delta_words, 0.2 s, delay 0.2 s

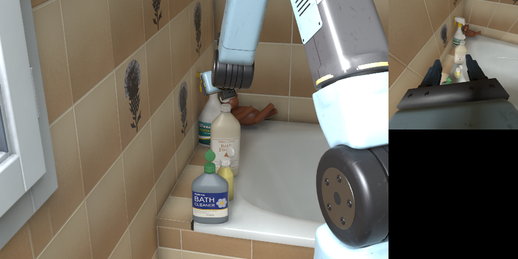R 45 516 1362, -10 49 87, 96 -16 21, 58. Camera 909, -1 42 91, 100 3 0

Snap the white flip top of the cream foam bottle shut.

R right 8 down 8 away 34 tipnear 3 ccw 6 tipright 1
